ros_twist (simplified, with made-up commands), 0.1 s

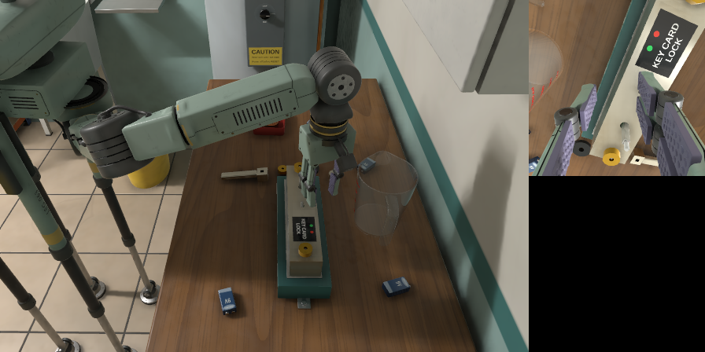R 774 -177 145, 0 0 -100, -90 -44 0, 40. Base. Camera 730 -742 702, -9 73 -68, 99 10 -2

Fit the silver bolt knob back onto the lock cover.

twist: {linear: {x: 0.036, y: 0.144, z: -0.019}, angular: {x: -0.01, y: -0.01, z: 1.96}}
gripper: {position: 0.040}
cmd_vel: {linear: {x: 0.000, y: 0.000}, angular: {z: 0.00}}
